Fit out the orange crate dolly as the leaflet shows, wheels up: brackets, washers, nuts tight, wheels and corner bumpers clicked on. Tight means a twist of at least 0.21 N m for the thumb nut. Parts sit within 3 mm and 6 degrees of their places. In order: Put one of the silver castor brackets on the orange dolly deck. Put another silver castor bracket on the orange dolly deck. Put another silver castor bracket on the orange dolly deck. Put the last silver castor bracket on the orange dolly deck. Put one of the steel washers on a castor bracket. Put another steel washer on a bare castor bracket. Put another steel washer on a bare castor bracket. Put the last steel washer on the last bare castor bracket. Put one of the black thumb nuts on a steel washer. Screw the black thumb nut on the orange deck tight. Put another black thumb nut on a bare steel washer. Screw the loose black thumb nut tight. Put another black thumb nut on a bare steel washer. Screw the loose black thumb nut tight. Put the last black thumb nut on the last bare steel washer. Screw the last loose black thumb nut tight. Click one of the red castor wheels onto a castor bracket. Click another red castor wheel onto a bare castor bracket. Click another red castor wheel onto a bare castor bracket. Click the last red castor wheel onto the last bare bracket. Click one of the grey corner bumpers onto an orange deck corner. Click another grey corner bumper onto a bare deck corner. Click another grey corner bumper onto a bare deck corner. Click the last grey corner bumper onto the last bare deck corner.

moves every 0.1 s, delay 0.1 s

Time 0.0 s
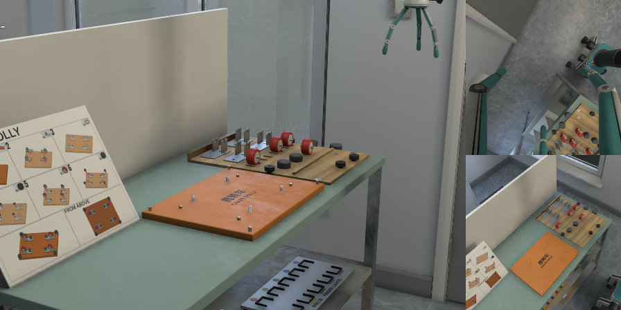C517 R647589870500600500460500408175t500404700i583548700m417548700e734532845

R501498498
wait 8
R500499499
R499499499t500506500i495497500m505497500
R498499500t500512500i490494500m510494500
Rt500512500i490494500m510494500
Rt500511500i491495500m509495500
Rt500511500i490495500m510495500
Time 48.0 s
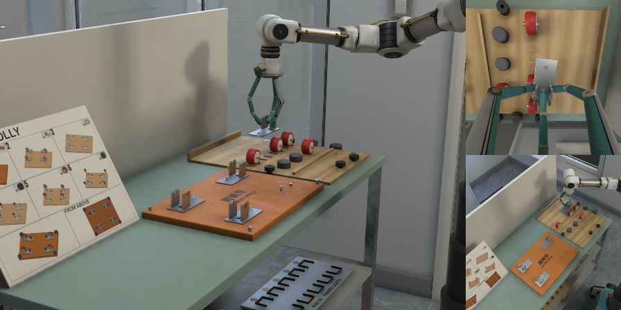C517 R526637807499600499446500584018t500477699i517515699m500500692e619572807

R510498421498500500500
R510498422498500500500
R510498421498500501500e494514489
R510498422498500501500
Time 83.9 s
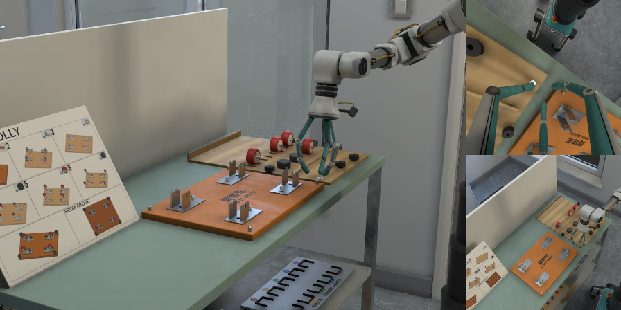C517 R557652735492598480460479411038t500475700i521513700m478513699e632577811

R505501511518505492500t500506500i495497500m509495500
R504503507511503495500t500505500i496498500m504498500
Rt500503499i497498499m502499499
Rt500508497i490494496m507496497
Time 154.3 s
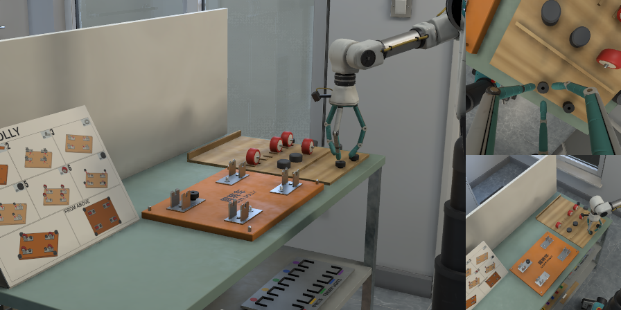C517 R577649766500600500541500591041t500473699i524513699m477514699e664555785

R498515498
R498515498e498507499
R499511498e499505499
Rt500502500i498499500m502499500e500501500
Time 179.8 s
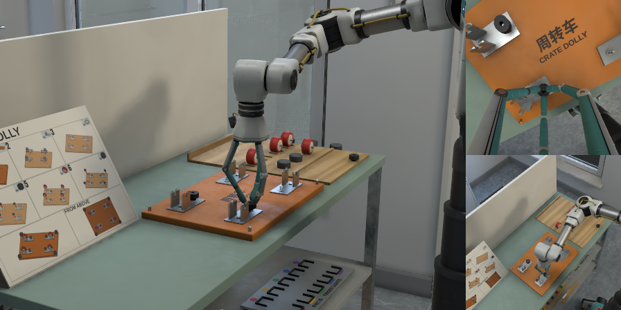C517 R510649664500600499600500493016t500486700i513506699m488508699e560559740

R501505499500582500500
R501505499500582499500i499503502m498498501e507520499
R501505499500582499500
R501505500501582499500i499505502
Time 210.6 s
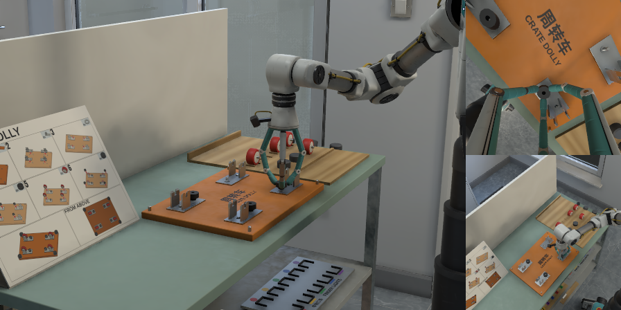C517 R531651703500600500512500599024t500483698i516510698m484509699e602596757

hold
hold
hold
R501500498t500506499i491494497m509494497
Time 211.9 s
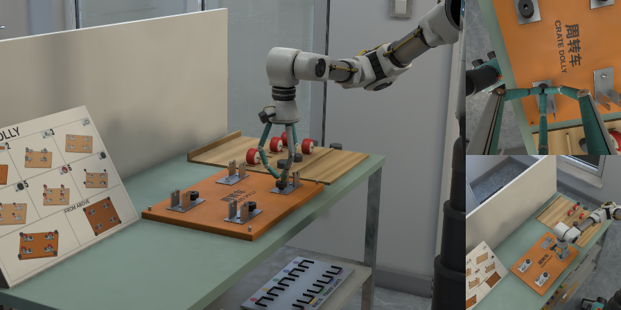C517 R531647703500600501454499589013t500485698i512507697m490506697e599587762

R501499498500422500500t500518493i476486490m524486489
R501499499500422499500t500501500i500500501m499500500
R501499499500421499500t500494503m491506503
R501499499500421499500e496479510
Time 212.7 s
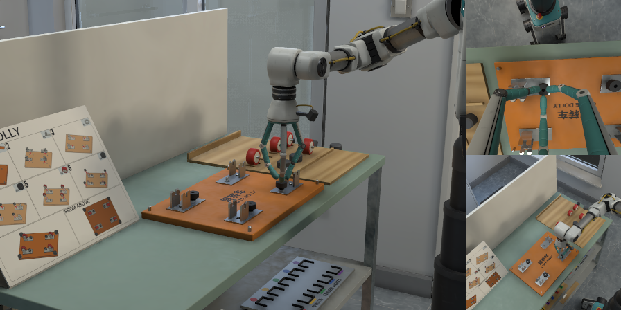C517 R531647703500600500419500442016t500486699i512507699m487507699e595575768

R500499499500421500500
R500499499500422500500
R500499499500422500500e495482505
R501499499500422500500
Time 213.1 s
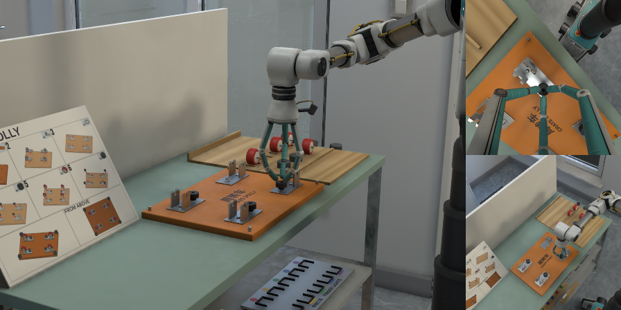C517 R531647703500600499491499400016t500486699i512507699m487508700e594570769

R501498499500422500500
R501498498500421500500
R501498498500421500500
R501499498501421500500
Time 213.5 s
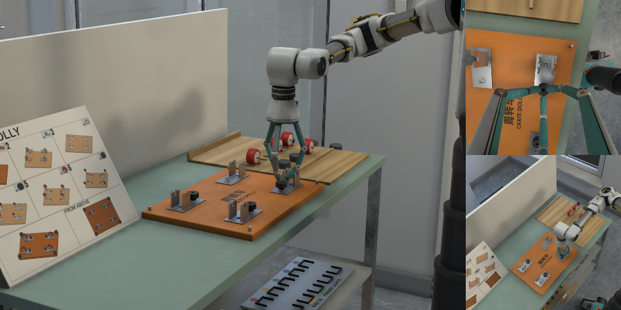C517 R531647703500600499570499429016t500486699i512507699m487508700e592565770

R500499499501422500500
R501499499500422500500
R501499499500422500500e497484503
R501500499500426500500
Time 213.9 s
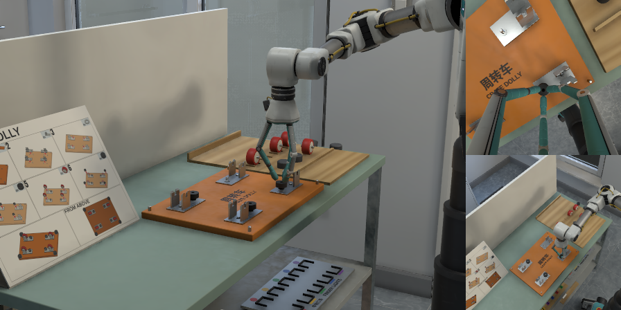C517 R531647703501600500600499507016t500486699i512507699m487508700e590561770

R501504499500445500500
R500508498500472500500
R501508499500511500500
R501505499500544500500
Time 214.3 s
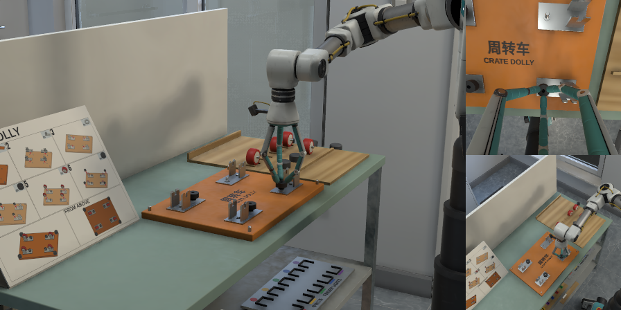C517 R531648703500600500582499558016t500486699i512508699m487508699e589558771

R501504499500566500500m500499500
R501504499500577500500
R501504499500580500500m499498501
R501504499500582500500i499502501m499498501e508515500
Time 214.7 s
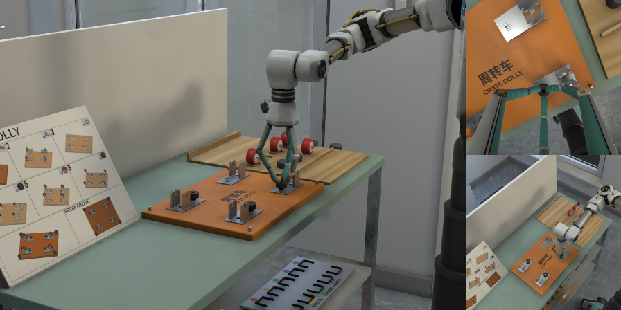C517 R531648703500600500600500495016t500486699i513506699m489509699e590562770

R501504499500582500500m498498501e508514500
R501504500500582500500m498498501
R501504499500582500500
R501504499500582500500i499503502
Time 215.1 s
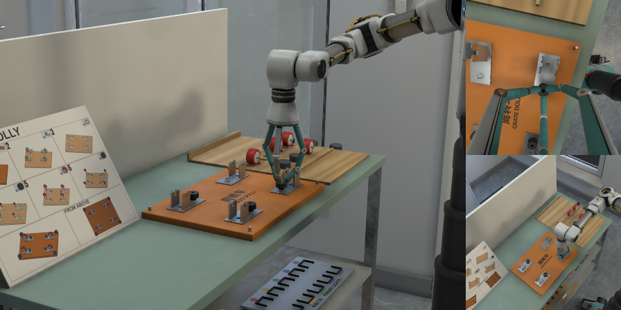C517 R531648703500600499559499420015t500486699i513506699m488508699e592566770

R501504499500582500500i499504502m498498502
R501504500500582500500
R501505500500582499500i499505502e508517497
R501505500500583499500m497499501e507516496
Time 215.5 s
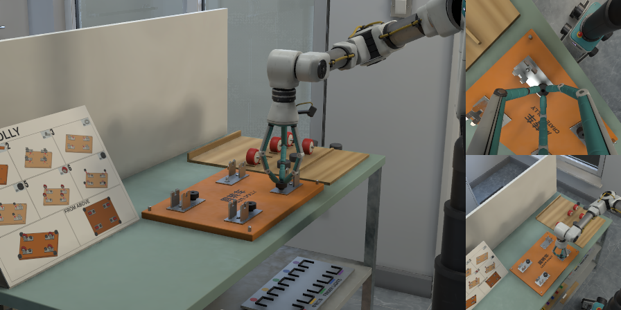C517 R531648702499600499465499406015t500485700i512505699m488506700e595573769

R502505499500583499500i499506501
R502505499500582499500i500506501
R502505499500582499500m498500501
R502505499500582499500
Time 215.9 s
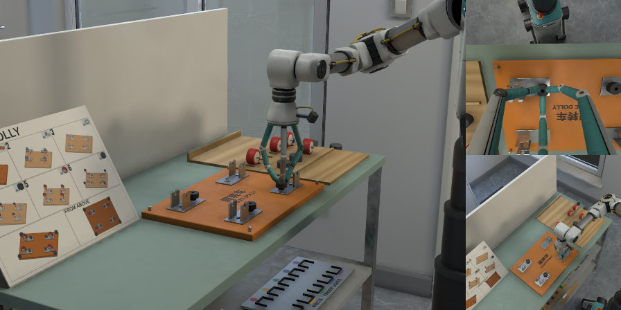C517 R531648703499600499409499458015t500485700i511507699m487506700e596576767

R502505499500582499500i502505501m499500501
R502505499500582499500m499500501e509521492
R502505499500582499500i503504501e508521491
R502504499500582499500i501497500e508521490
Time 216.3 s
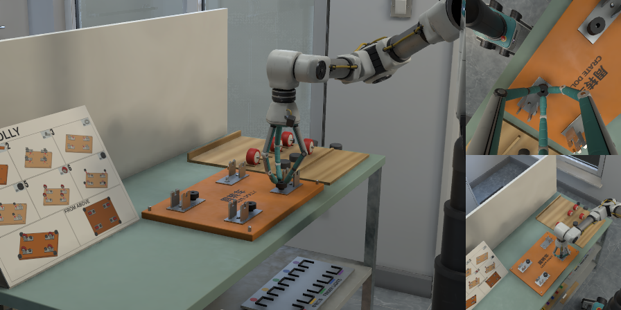C517 R530649703499600500410499543018t500485700i512512700m487507699e598583765

R502504498500582500500i500496499e509523488
R502504498500582500500e510524487
R502504498500582500500m499501502e511526485
R502504499500578500500i500499500e511525485
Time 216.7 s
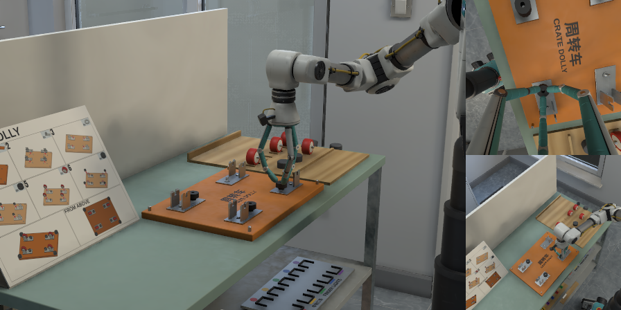C517 R531649703500600501477499597016t500486699i512508699m488507699e599589761

R501504498500558500500
R501504499500534500500
hold
hold
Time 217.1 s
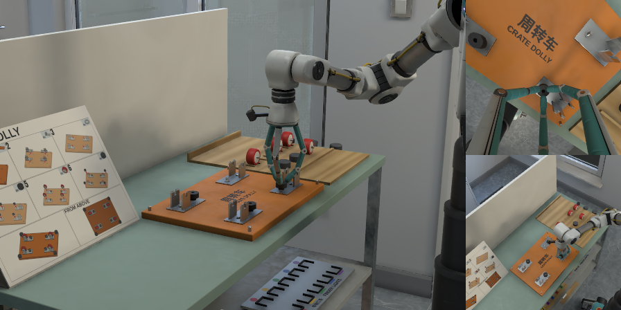C517 R531649703500600501535499594016t500486699i513508700m488507699e601596757

hold
hold
hold
R501499499m498501503
R501495499500497500500
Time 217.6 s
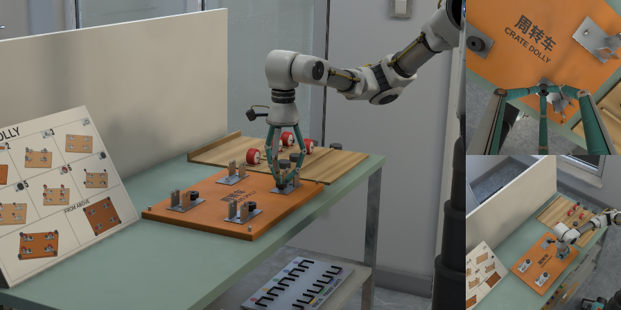C517 R531649703500600501537499593016t500486699i513508700m488507699e601596756

R501494498500477500500m497501502
R501495499500453500500
R501496499500434501500m499500499
R501498499500424500500m502500499e496474519
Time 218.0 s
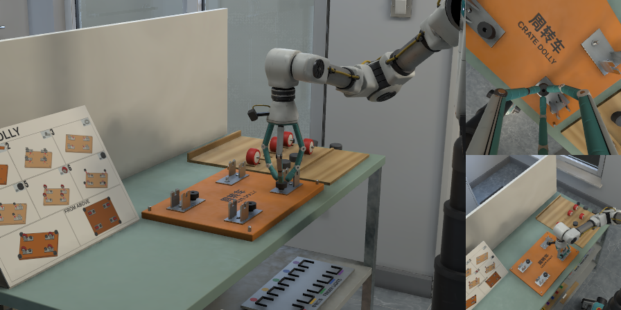C517 R531647703500600501508499600018t500486699i513507700m485508701e601594758

R501499499500421500500m502500499
R501499499500420500500m501500499
R501499499499420500500
R501499499499419500500
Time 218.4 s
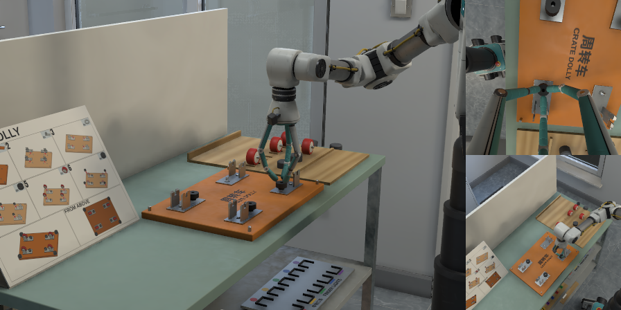C517 R531647703500600501430499571016t500486699i513507700m487507700e599586763

R501499499500419500500
R501498499500419500500
R500498499500420500500e495479510
R501499499500420500500
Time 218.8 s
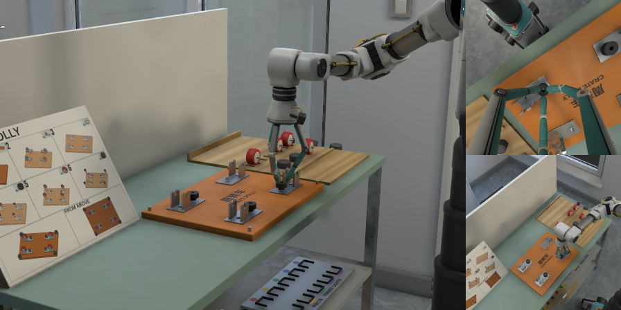C517 R531647703499600500400499490016t500486699i513507700m487507700e597580766

R500499499500420500500
R501499499500419500500
R501499499501419500500
R501499499501419500500
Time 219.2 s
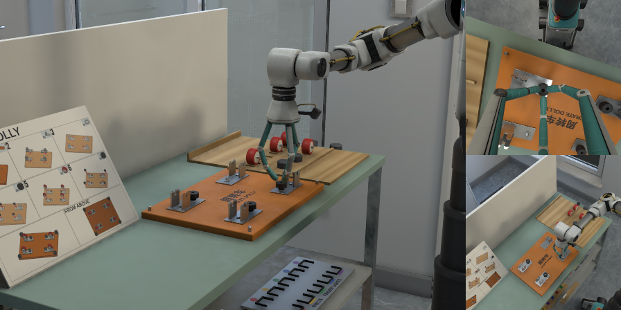C517 R531647703500600499444499417016t500486699i513507700m487507700e595574768

R501499499500420500500e495481505
R501499499500420500500
R500499499500420500500
R500499499500419500500
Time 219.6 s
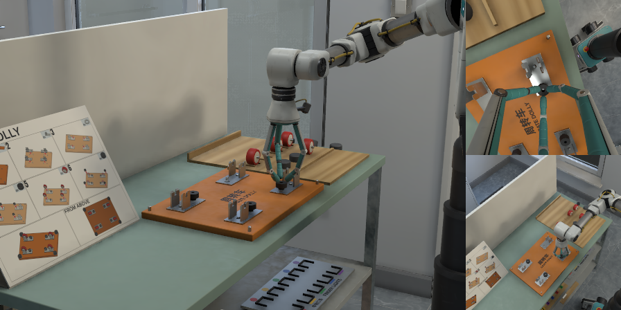C517 R531647703500600499529499404016t500486699i513507700m487507700e593569770

R500498498500419500500
R501498498500419500500
R501499499500419500500
R501499499500419500500e496484503
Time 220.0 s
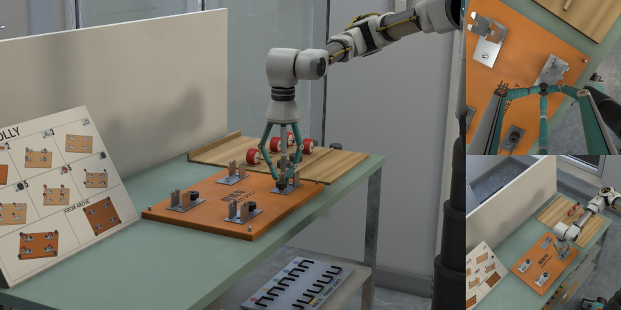C517 R531647703501600500593499462016t500486699i513507700m487507700e592565770

R501499499500420500500
R501499499500424500500
R501504499500444500500
R501508498500472501500
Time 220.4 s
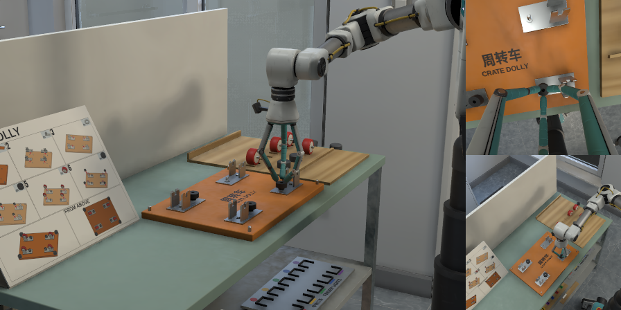C517 R531647703501600500589499545016t500486699i513507700m487507700e590560771

R501509499500511501500
R501505499500544500500
R501505498500566500500m501499500
R501505498500576500500
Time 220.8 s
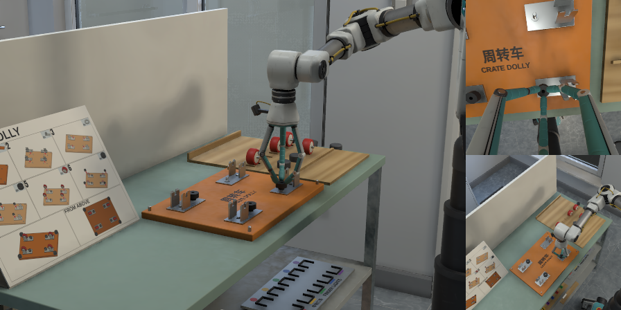C517 R531649703500600500593500536016t500485699i512507698m487508700e590561770

R501505498500580500500e506514499
R501504499499581500500i500500502m501498500
R501504499499582500500
R501504499499582500500i500501502
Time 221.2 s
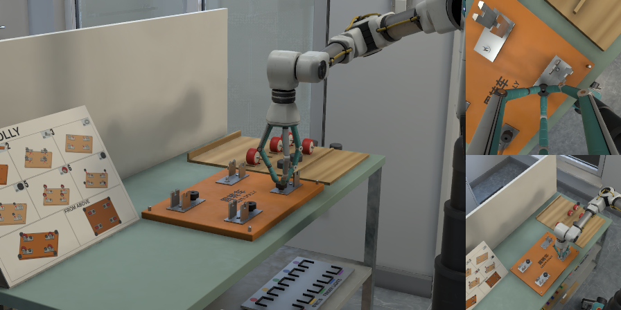C517 R531649703500600500588500453016t500486699i512507699m487508700e591565770

R501505499500582500500
R501505499500582500500
R501505499500582500500i501502502
R501505500500582500500e509517497
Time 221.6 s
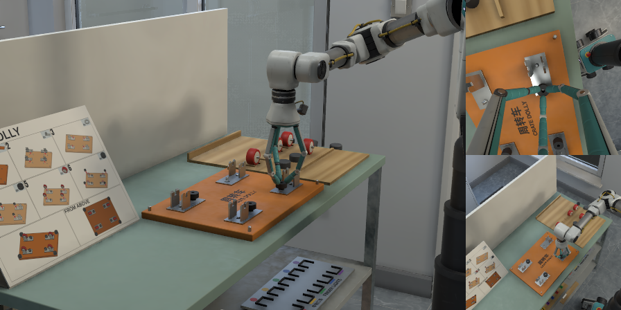C517 R531649702500600500520500402015t500486699i512506699m487506700e593570769

R501505500500582500500i502503503e508516497
R501505500500582500500
R501505499500582500500
R502505499500582500500i502504503
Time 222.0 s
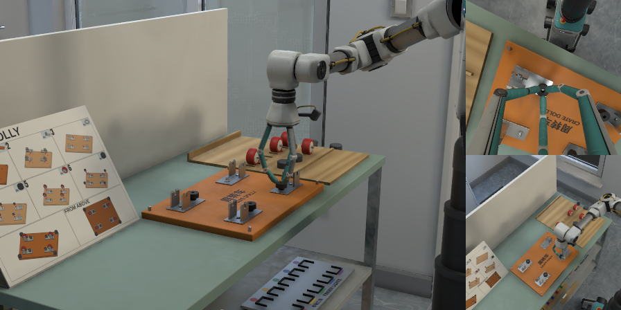C517 R531649703499600499437499423015t500486699i512505699m487507700e595575768

R502505499500582499500i503505503m502500499
R502505500500582499500
R502505500500583499500i504506503e509521491
R502505499501583499500e509521491
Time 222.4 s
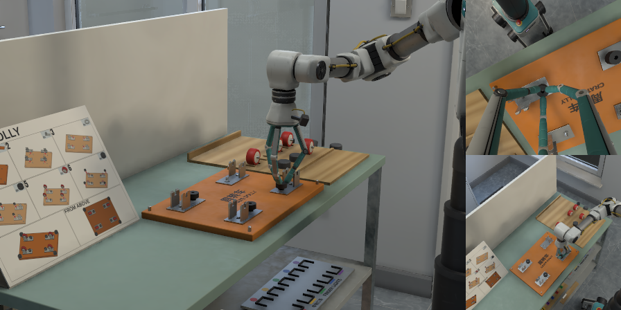C517 R531649702499600499400499500015t500486699i511505699m486508700e597581766

R502505499501582499500i505506503m503499499e508522489
R502505499501582499500e509523488
R502505499500582499500i506506504m504498499e510525486
R502505499500582499500i506507504e510526485
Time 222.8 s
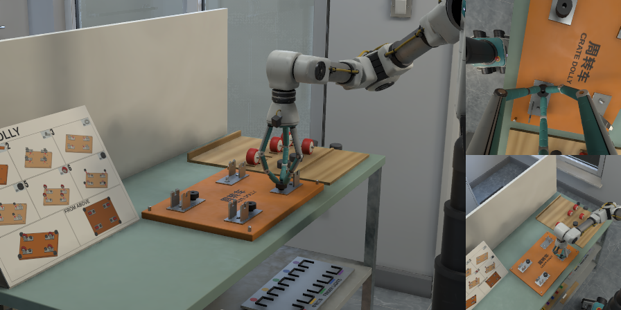C517 R531649703499600500437500578016t500486699i511506699m486509700e599588762

R502505499500582499500m504497499e510527483
R502505499500578499500i507506504e509526482
R502505499501558499500i507506504m505496499
R502505499501534499500
